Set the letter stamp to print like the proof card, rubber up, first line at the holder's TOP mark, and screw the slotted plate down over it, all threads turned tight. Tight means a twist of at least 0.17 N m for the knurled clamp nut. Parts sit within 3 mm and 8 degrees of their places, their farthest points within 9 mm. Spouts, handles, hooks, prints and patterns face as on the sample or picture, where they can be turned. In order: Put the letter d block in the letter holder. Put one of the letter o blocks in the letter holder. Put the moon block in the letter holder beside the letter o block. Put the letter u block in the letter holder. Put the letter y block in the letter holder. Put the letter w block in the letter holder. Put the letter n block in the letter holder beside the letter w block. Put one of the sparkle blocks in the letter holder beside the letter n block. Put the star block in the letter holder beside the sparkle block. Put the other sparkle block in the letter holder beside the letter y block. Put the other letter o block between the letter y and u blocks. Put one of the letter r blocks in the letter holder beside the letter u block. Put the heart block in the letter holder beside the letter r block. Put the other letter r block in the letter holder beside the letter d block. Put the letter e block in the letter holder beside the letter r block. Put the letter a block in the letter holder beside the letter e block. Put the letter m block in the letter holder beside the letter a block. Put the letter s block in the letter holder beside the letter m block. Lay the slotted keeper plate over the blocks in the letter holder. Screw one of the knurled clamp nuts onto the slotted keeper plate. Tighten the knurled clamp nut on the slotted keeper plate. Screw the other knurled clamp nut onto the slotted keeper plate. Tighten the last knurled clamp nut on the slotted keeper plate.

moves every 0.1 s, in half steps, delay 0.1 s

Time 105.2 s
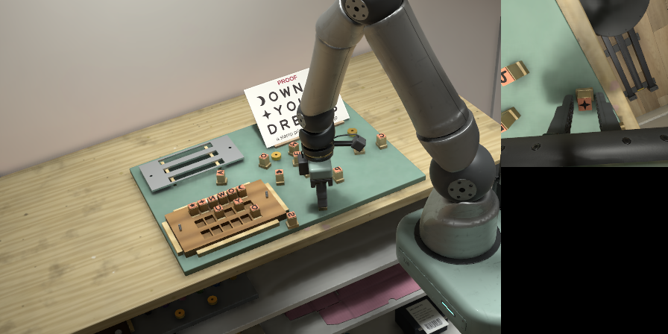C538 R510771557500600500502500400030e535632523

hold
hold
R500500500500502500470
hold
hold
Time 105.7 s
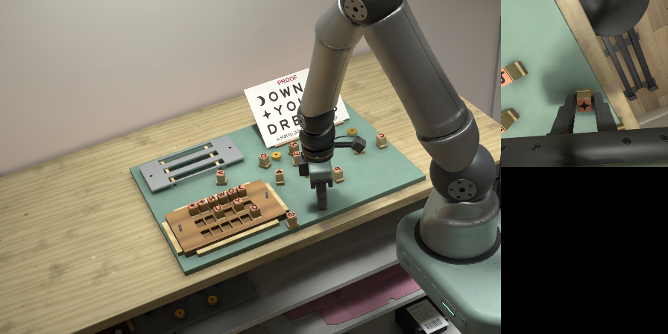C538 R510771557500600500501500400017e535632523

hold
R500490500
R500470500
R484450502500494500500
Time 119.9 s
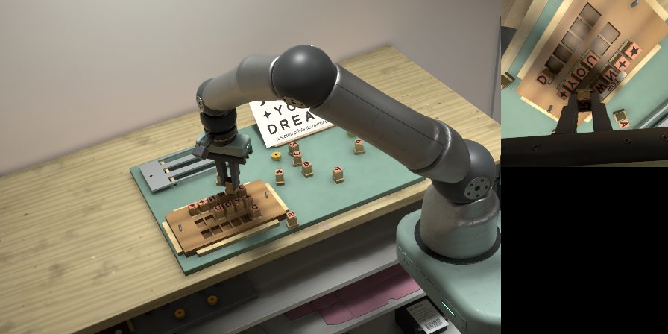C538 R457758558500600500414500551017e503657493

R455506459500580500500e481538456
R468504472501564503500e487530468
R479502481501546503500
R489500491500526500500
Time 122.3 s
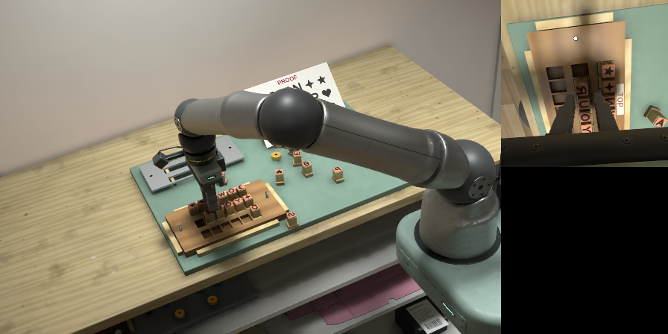C538 R453757555500600500464500593030e501662487

R573482560500524500500e509482520
R580500564500528500500
R582508565500528500500
R579516566498528499500
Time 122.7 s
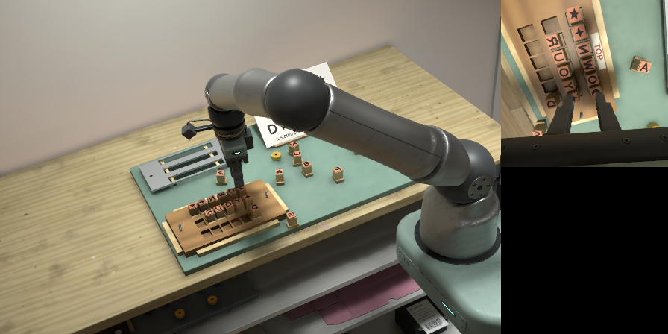C538 R469757567499600500482500598030e502658493

R576522563501526498500
R569524555501522498500
R557522544500516500500e489508536
R540518533
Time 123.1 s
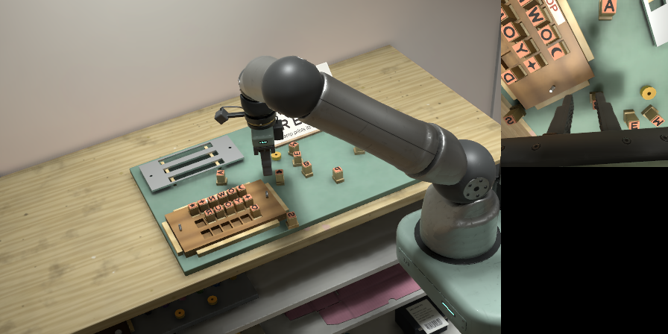C538 R485762581500600500499500600030e500659502

R525512521
R513506509
hold
hold
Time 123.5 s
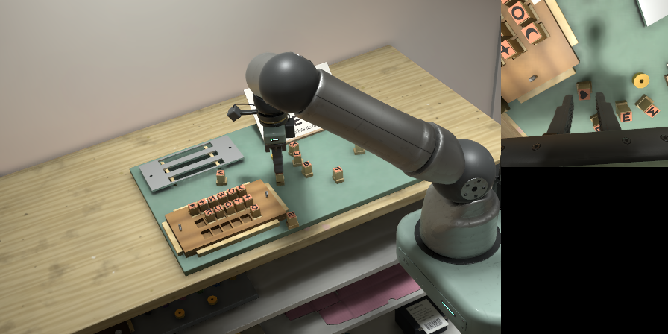C538 R487763582500600500499500600030e499659505

hold
R497512501
R497526501
R500532500
R501530498
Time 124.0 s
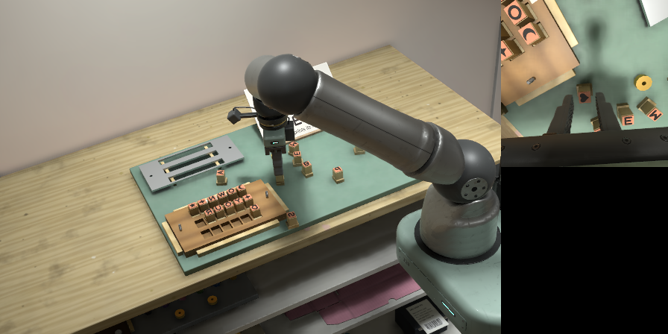C538 R487768582500600500499500600030e498662506

R500522500
R499512502500500500470
R500504500
hold
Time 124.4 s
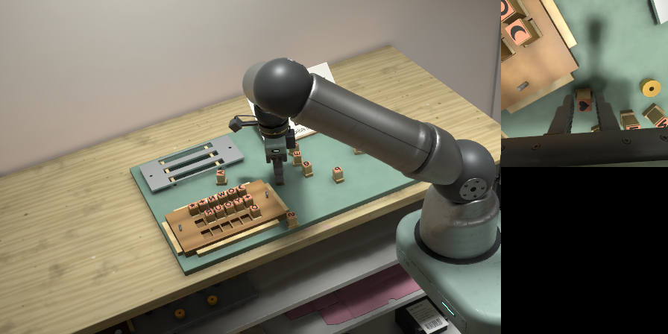C538 R487771582500600500499500600017e496663507

hold
R500498500
R500494500
R500486500500496500500
R498474499500482500500
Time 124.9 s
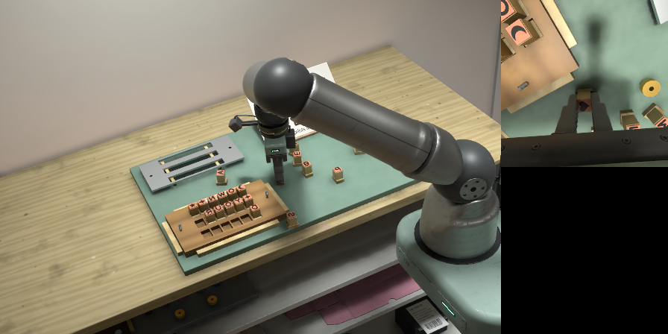C538 R487770582500600500499500600017e497662507

R495464497500464500500
R484458487500440500500
R473458480500424500500e530466486
R465466473501418498500
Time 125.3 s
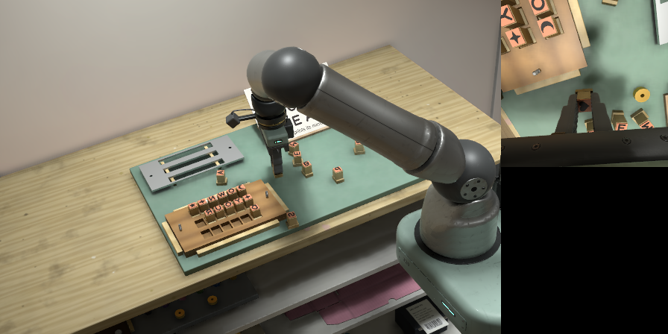C538 R484762580500600500464500593017e503655505

R460476469501416498500
R455484466500416500500
R454490465497418501500
R454494465498418499500
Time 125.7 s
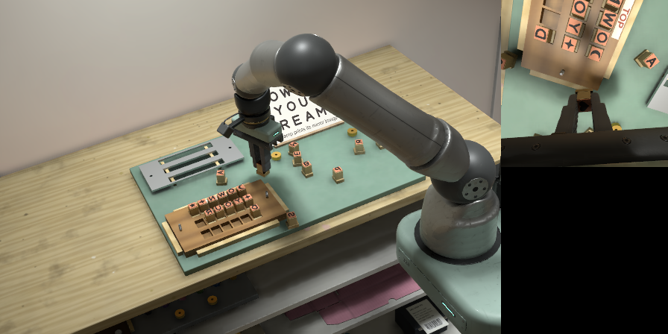C538 R475757573500600500415500553017e508650504

R454496465500416500500
R453498462499416502500e507492500
R454500465499416502500
R454502465500416500500
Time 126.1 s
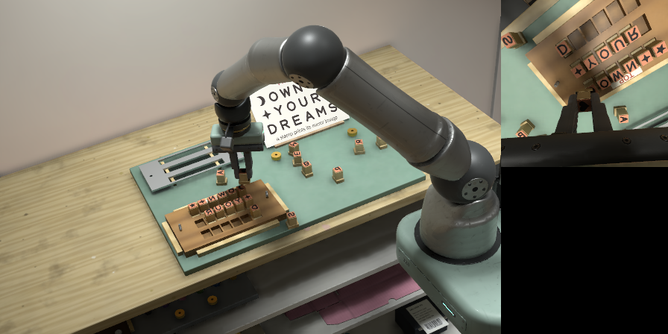C538 R464756564500600500401500483017e510648504

R454502465500418500500
R455504463500418500500
R454506465500416500500
R454506465499416502500
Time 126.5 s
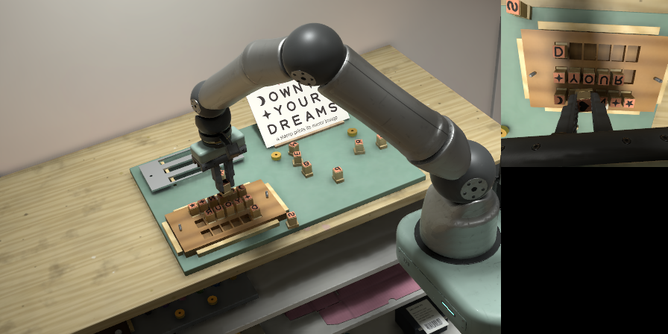C538 R455757557500600500425500433017e510648506

R459506468499416502500
R464504472500416500500
R468504477500416500500e493506507
R474504481500416500500
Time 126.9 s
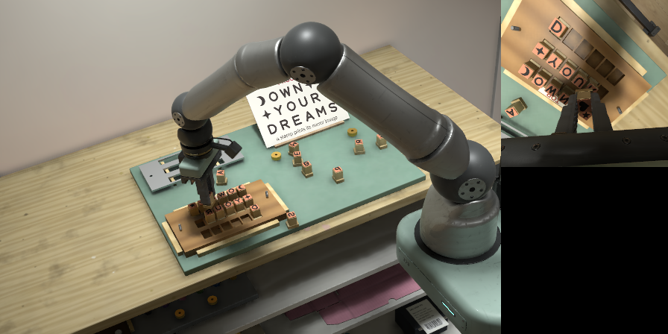C538 R446758550500600500481500402017e508649509

R481504485500420500500
R484502487499434502500
R489502491499454502500
R495500497500476500500
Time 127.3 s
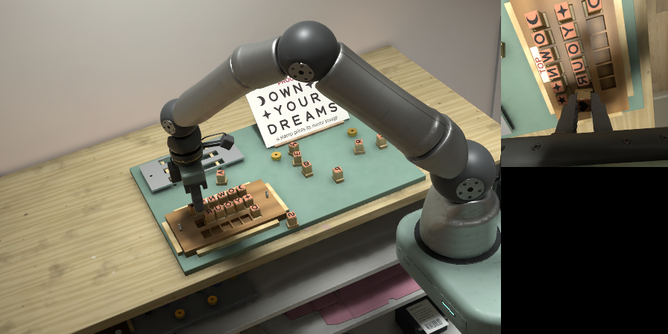C538 R442759547500600500535500406017e508649512

hold
hold
hold
R500516500500498500500
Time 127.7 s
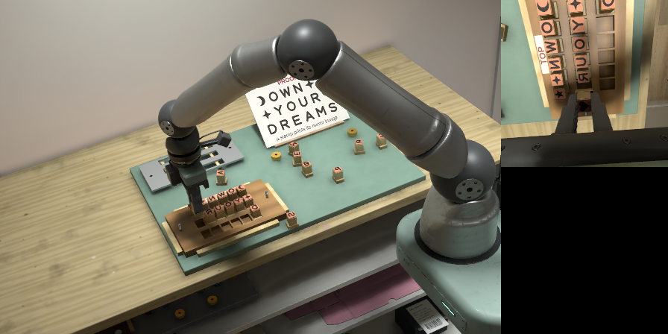C538 R442759547500600500541500409017e508649512

R501530498
R501536498
R500532500
R502528501
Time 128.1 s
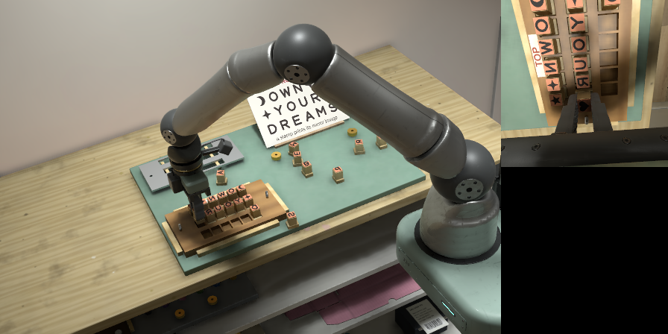C538 R442766547500600500542500409017e505652513

R500522500
R500514500
R500506500500500500510
R500502500500500500509
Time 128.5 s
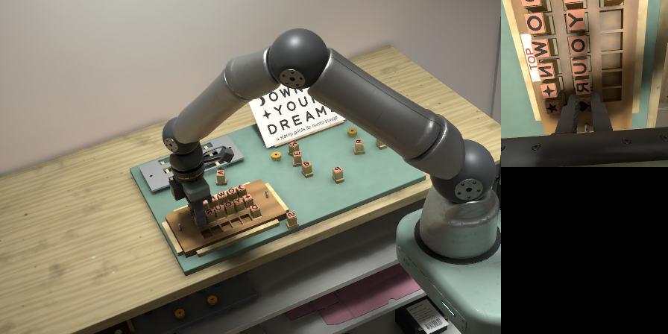C538 R442769547500600500542500409027e504654514

hold
hold
R500496500
R500478500
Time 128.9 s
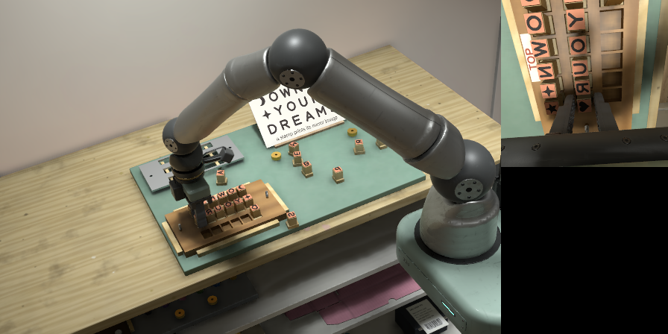C538 R442769547500600500542500409026e504654514

R507460504500502500500
R538460522500514500500
R570472543500528500504
R589486553500544500500
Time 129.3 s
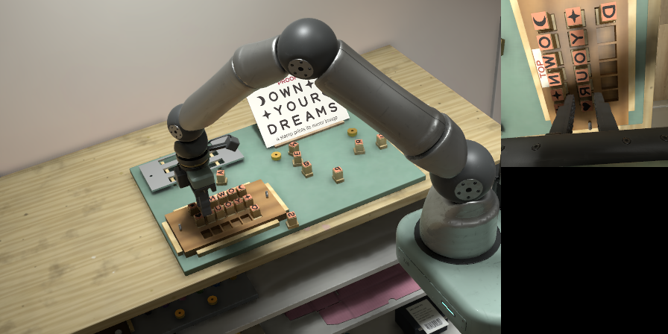C538 R452761553500600500527500404026e511647514

R594494557500558500500
R596498558500564500500e531478504
R596498558501564498500e526482505
R594500557501562498500e524482511
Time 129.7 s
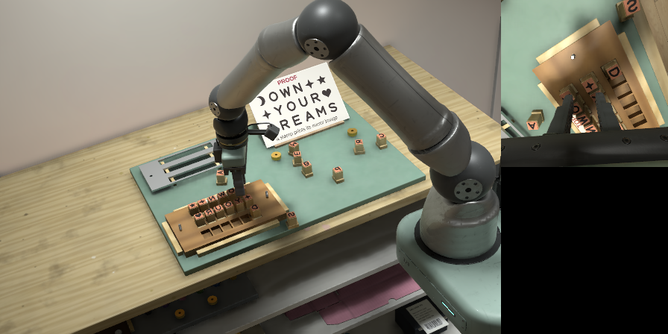C538 R471760565500600500486500401030e518641516

R596502558500562500500
R596502558500564500500
R596502558498564499500
R596502558499562497500
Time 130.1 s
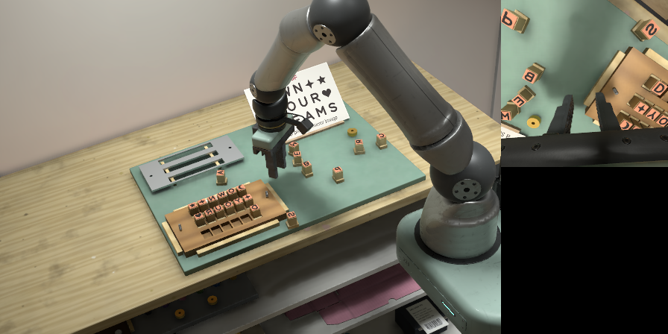C538 R494761579500600500436499423030e523639521

R596502558501562498500
R594504557500564500500
R596504558500564500500
R596506558501562498500e497510534
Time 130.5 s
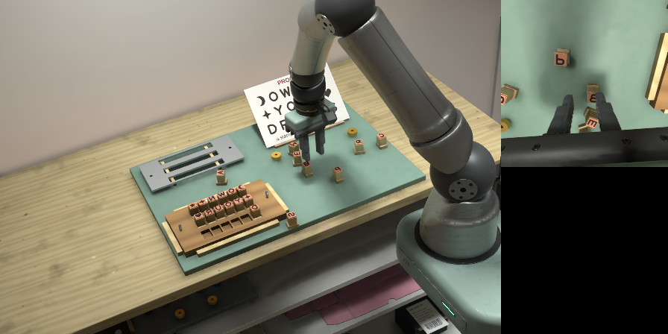C538 R513762591500600500410500457030e525638528

R594506554501560498500e493514536
R584506550500550500500e497514541
R573504545500536500500
R553504532500518500500
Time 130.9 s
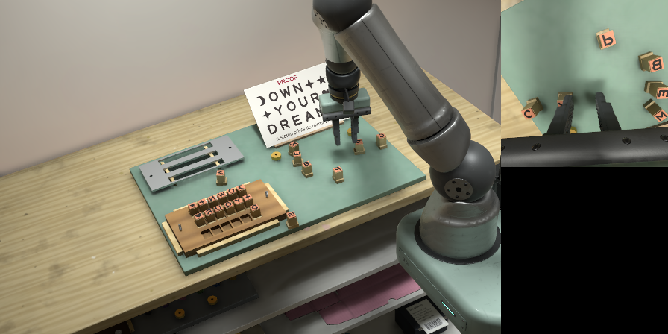C538 R532763602500600500400500494030e525641537

R534502522
R515500510
R503500502
hold
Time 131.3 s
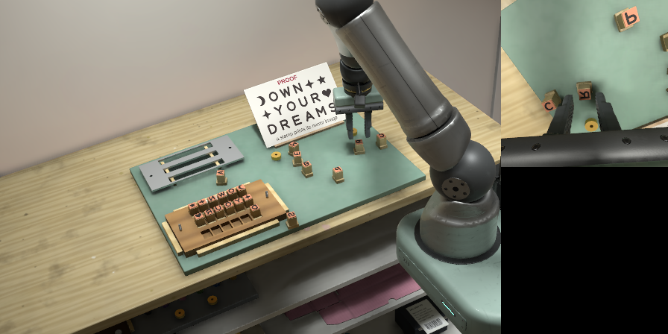C538 R536763605500600500400500496030e526642540

hold
R500514500
R500526500
R500532500
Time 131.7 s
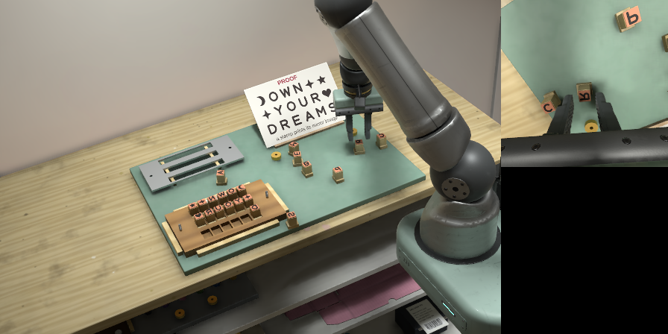C538 R536767605500600500400500496030e525643542

R501530498
R500522500
R500512500500500500470
hold
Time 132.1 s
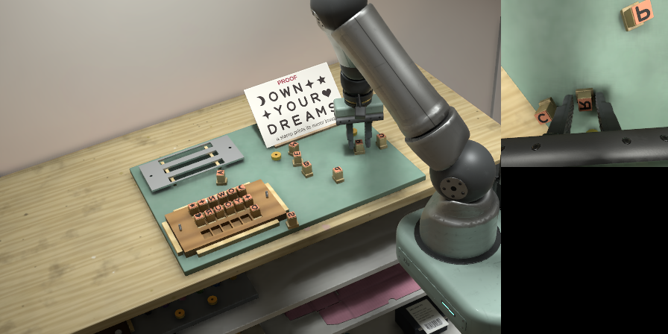C538 R536771605500600500400500496030e524645545

hold
hold
hold
hold
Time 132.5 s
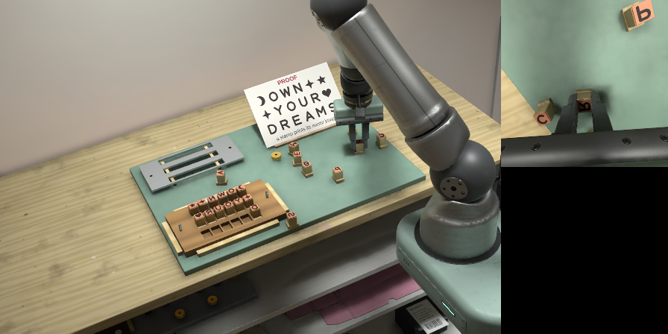C538 R536771605500600500400500496017e524645545

R500498500
R500482500
R493462496
R472448477500508500500
R449446457500520500500
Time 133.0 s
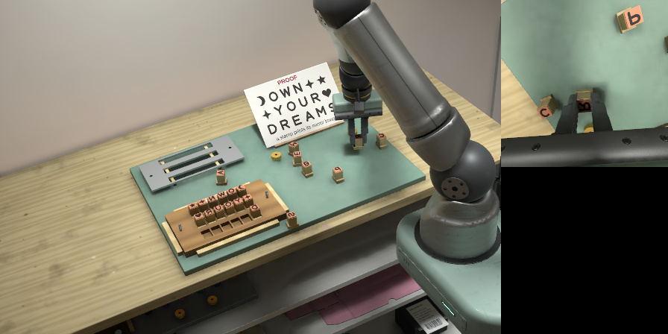C538 R534764603500600500400500498017e525642539

R433458445501532498500
R425474439498540499500
R418486435498544499500e474504423
R418492435500544500500e471508424
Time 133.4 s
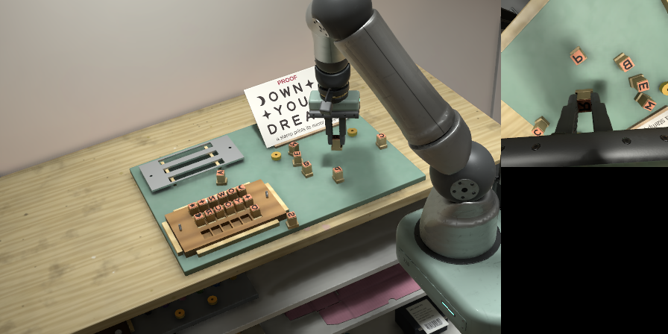C538 R518757589501600500404501526017e522639521

R418496435500544500500e473512428
R420498436500544500500e475516429
R419500433499544502500e475520429
R419504433499544502500
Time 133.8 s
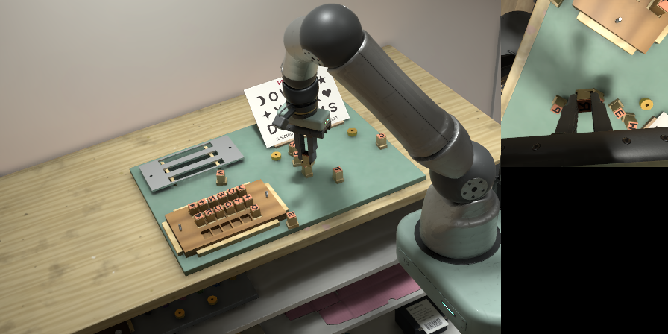C538 R500756575500600500418500557017e516643504

R418506435500544500500
R418506435500544500500
R420506436500544500500
R422506437499542502500
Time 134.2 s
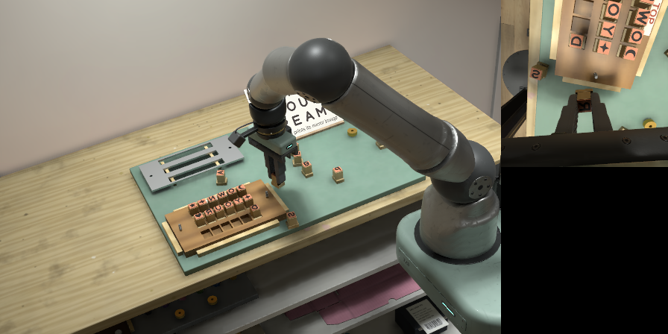C538 R482757560501600500441501581017e511650489

R430506443501534503500
R442506453502526501500
R458504466500514500500
R473502480e494514484
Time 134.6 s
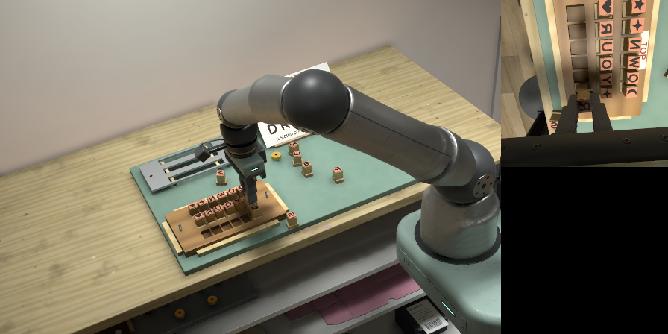C538 R469759549500600500458500591017e508656481

R487502491
hold
R500500500
hold
R500502500
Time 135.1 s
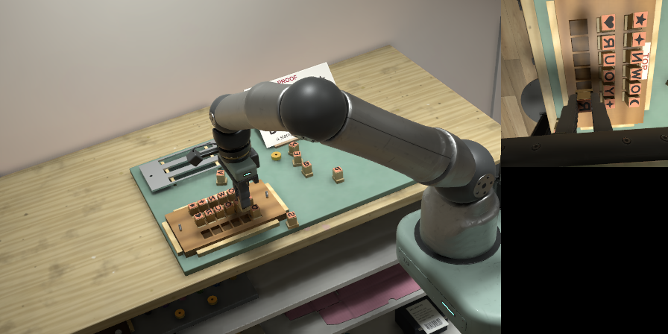C538 R467759548500600500458500591017e508657479

R502516501
R502530501
R500534500
R500532500
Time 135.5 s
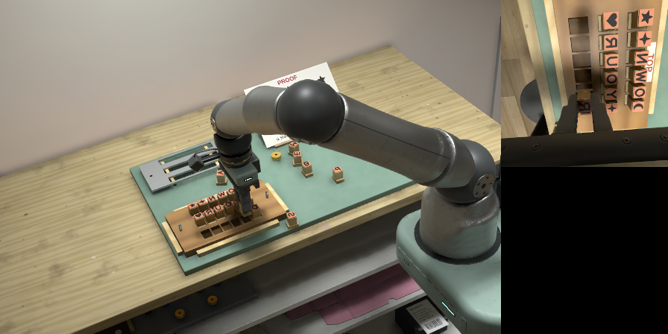C538 R467764548500600500458500591017e506659480

R500528500
R500522500
R500514500
R500506500500502500510
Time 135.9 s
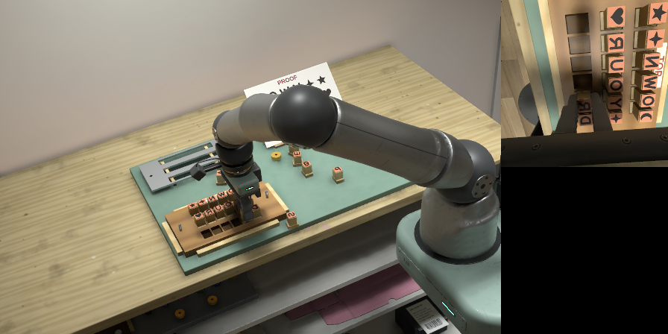C538 R467769548500600500458500591017e504661481

R500502500500502500509
R500498500
R500480500
R501458503500496500500
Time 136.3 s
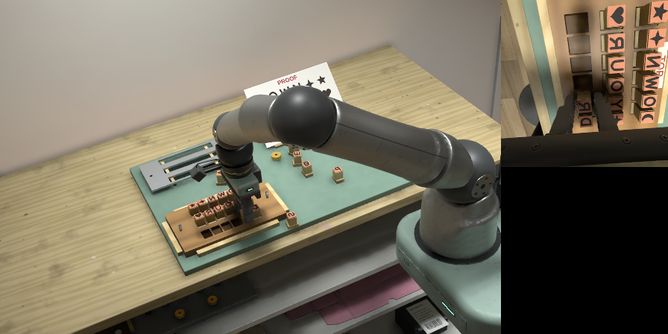C538 R467767548500600500459500591026e504660481

R507432514500486500500e528466504
R519416529500472500504e535454516
R534428553500456500500e534450539
R547452574500444500500e526456562
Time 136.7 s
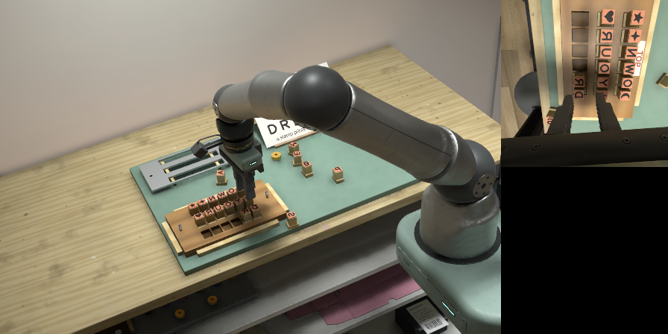C538 R472752554500600500441500580030e511651485

R553478587498438499500e516466575
R555496588500438500500
R555512588500438500500
R556524586500436500500
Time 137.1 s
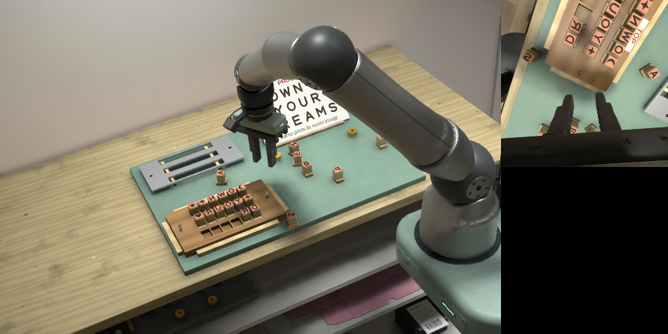C538 R483750574500600500410500544030e514645503

R553534587501436498500
R551540583501440498500
R544540572500450500500
R537538557500464500500
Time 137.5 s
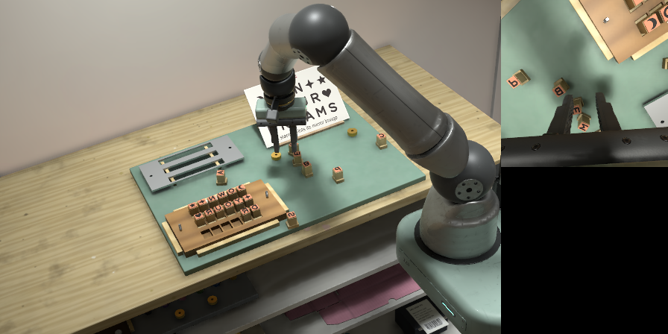C538 R495759594500600500400500499030e513646522

R524530540502482501500
R515520524
R508510513
R502504504500500500500
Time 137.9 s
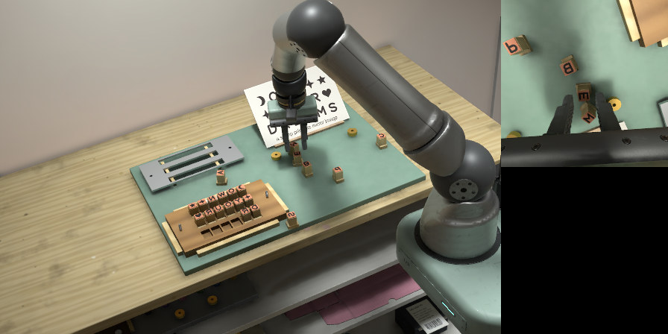C538 R498763598500600500400500494030e512648529

hold
hold
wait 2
R500512500500498500500
R500524500500496500500
